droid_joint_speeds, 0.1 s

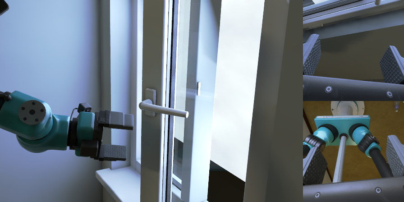R joints -53 8 72 -13 115 39, 353 -101 1474, 0 0 -100, 17 -99 0, 94. L joints -22 20 100 23 -18 24, 708 105 1273, 94 -32 -12, -4 -46 89, 94. Camera 409 -608 1591, 44 85 -29, 89 -45 2

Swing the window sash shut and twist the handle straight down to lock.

[0.00, 0.00, 0.00, 0.00, 0.00, 0.00, 0.00, -0.24, 0.49, -0.30, 0.71, -1.51, -0.11, 0.00]
